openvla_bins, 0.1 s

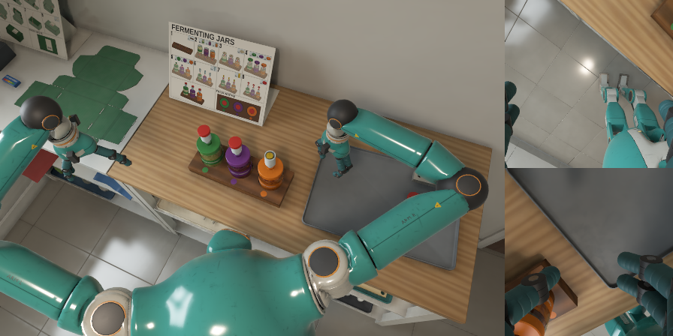R 236 -15 1006, 9 48 87, 57 69 -44, 53, tips 0 -36 145, 12 34 146, -12 34 146. L -403 -1 872, 7 45 89, 98 -20 3, 126, tips 0 75 145, 12 -74 147, -12 -74 147. Base. Camera 1088, -7 -45 -89

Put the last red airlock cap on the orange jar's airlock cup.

146 133 131 127 129 131 108 128 128 128 128 128 128 128 128 128 128 128 128 128 128 128 255 128 128 128 128 128 128 128 128 128 128 128 128
